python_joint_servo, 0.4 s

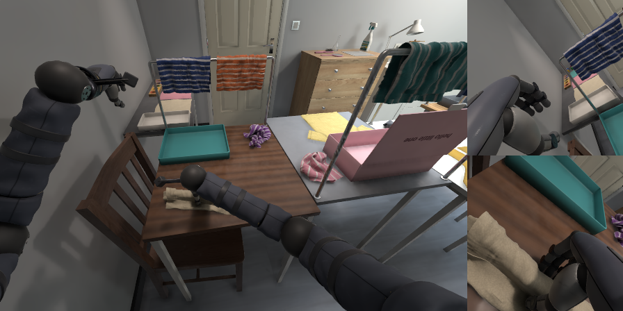R joints 48 0 -56 79 8 -86 58, 599 49 797, 0 0 -100, 100 -6 0, 35, tips 15 6 125, 21 56 125, 4 56 125, -12 52 122, -28 54 109. L joints 67 31 -32 96 19 -78 35, 710 235 1151, 57 5 -82, -81 -7 -58, 39, tips 15 -20 124, 21 -74 125, 4 -74 125, -13 -75 122, -28 -76 110. Torso joints 636. Base. Head -9 40. Camera 134 -13 1358, 76 -12 -64, -16 -99 0
right.servo_j([0.831, -0.002, -0.975, 1.371, 0.132, -1.508, 1.004])
right.gripper.move(0.035)
right.move_thumb(0.015, 0.006, 0.125)
right.move_index(0.021, 0.056, 0.125)
right.move_middle(0.004, 0.056, 0.125)
right.move_ring(-0.012, 0.052, 0.122)
right.move_little(-0.028, 0.054, 0.109)
left.servo_j([1.165, 0.535, -0.564, 1.681, 0.335, -1.356, 0.603])
left.gripper.move(0.039)
left.move_thumb(0.015, -0.020, 0.124)
left.move_index(0.021, -0.074, 0.125)
left.move_middle(0.004, -0.074, 0.125)
left.move_ring(-0.013, -0.075, 0.122)
left.move_little(-0.028, -0.076, 0.110)
torso.move(0.636)
base.move(0.000, 0.000, 0.000)
head.move(-0.157, 0.690)

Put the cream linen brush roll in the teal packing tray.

right.servo_j([0.830, -0.001, -0.977, 1.368, 0.130, -1.502, 1.005])
right.gripper.move(0.011)
right.move_thumb(0.015, 0.022, 0.124)
right.move_index(0.020, 0.043, 0.124)
right.move_middle(0.004, 0.045, 0.125)
right.move_ring(-0.012, 0.051, 0.122)
right.move_little(-0.028, 0.049, 0.109)
left.servo_j([1.165, 0.534, -0.564, 1.679, 0.335, -1.354, 0.602])
left.move_index(0.021, -0.073, 0.125)
left.move_ring(-0.013, -0.074, 0.122)
left.move_little(-0.027, -0.076, 0.109)
